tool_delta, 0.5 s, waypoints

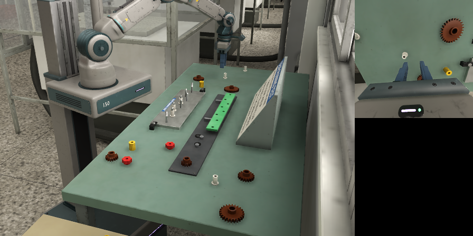R 228 549 1770, -1 100 0, -33 -1 -94, 32. Base. Camera 632, 0 43 90, 100 0 0

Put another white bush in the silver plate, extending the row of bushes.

R508469533501500500500 B500500500
